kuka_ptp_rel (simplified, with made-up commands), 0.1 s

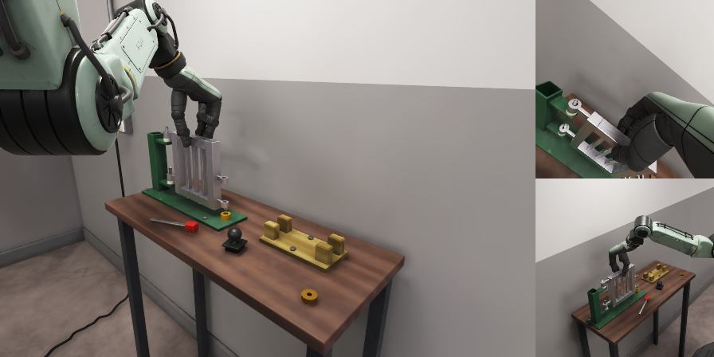R joints -42 15 101 -25 -89 39, 546 323 895, -1 0 -100, 100 -5 -1, 18, tips 23 31 149, 32 69 150, 11 68 150, -14 52 67. Torso joints 680. Camera 58 -261 1043, 76 57 -31, 61 -79 2

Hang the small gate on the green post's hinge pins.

PTP_REL {A1 0.04, A2 -0.03, A3 0.08, A4 0.03, A5 -0.01, A6 -0.03}
SET_thumb({thumb_x -0.1, thumb_y -0.9, thumb_z 0.2})
SET_index({index_x 1.0, index_y 1.3, index_z 0.2})
